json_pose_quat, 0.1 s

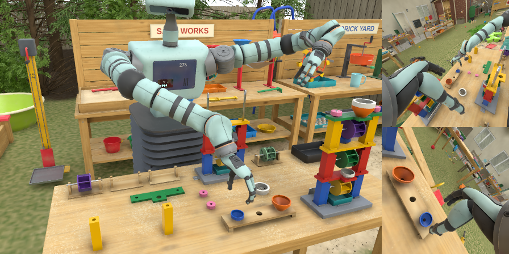R 661 18 111, 0 0 -100, 96 29 0, 65, tips 13 0 105, 18 78 105, 3 78 105. L 476 334 381, -27 -42 -87, -84 54 0, 81, tips 13 10 103, 18 -89 104, 3 -90 105. Base. Camera 1275 -373 594, -87 34 -37, 36 93 1
{"right": {"position": [0.661, 0.018, 0.111], "rotation": [0.001, -0.595, -0.804, 0.001], "gripper": 0.065, "thumb": [0.013, 0.000, 0.105], "index": [0.018, 0.078, 0.105], "middle": [0.003, 0.078, 0.105]}, "left": {"position": [0.476, 0.334, 0.381], "rotation": [0.227, 0.462, -0.848, 0.124], "gripper": 0.081, "thumb": [0.013, 0.010, 0.103], "index": [0.018, -0.089, 0.104], "middle": [0.003, -0.090, 0.105]}, "base": [0.000, 0.000, 0.000]}

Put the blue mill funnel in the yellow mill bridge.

{"right": {"position": [0.661, 0.018, 0.100], "gripper": 0.062, "thumb": [0.013, 0.002, 0.105], "index": [0.018, 0.074, 0.105], "middle": [0.003, 0.075, 0.105]}, "left": {"position": [0.476, 0.333, 0.381]}}
